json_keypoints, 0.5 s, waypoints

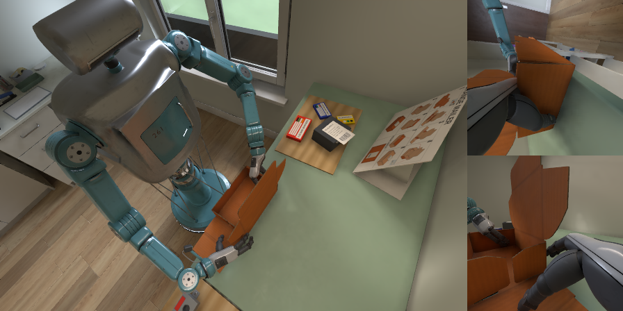R 471 -190 789, -14 75 -65, 86 42 30, 96, tips 20 -10 122, 20 96 126, 4 107 126. L 486 72 783, 65 -8 -76, 11 99 -1, 9, tips 17 -39 125, 21 -62 124, 4 -64 124. Base. Camera 655 -280 1638, -36 41 -84, 87 47 -15
{"right": {"points": [487.6, -279.8, 866.6, 421.2, -214.3, 771.4, 520.7, -165.8, 806.1], "thumb": [19.7, -10.5, 122.0], "index": [20.4, 95.5, 126.3], "middle": [3.9, 107.0, 125.7]}, "left": {"points": [408.2, 81.5, 873.3, 487.7, 86.7, 782.4, 484.7, 58.2, 782.7], "thumb": [16.6, -39.5, 124.7], "index": [21.0, -61.9, 123.7], "middle": [3.9, -64.3, 123.8]}, "base": [0.0, 0.0, 0.000]}

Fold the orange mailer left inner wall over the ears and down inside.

{"right": {"points": [483.1, -275.9, 857.9, 424.6, -206.3, 764.6, 511.0, -164.2, 796.9], "thumb": [12.6, -7.2, 122.7], "index": [22.0, 93.1, 127.1], "middle": [3.6, 106.8, 125.3]}, "left": {"points": [401.1, 82.0, 858.7, 482.9, 81.0, 770.3, 480.4, 61.1, 770.5], "thumb": [16.3, -51.3, 120.7], "index": [21.0, -62.0, 123.5], "middle": [3.6, -63.8, 123.8]}, "base": [-0.1, 0.0, 0.000]}
